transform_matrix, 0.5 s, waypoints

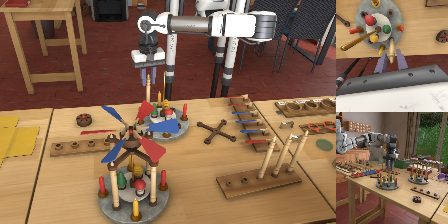R 544 -246 172, 0 0 -100, 36 -93 0, 26. Base. Camera 1451 -190 703, -80 2 -59, -1 100 5
matrix: 0.933 0.360 0.002 0.544 0.360 -0.933 0.004 -0.246 0.003 -0.003 -1.000 0.172; gripper: 0.026
base: 0.000 0.000 0.000

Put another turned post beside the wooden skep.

matrix: 0.933 0.361 -0.003 0.552 0.361 -0.933 -0.003 -0.236 -0.004 0.001 -1.000 0.240; gripper: 0.030
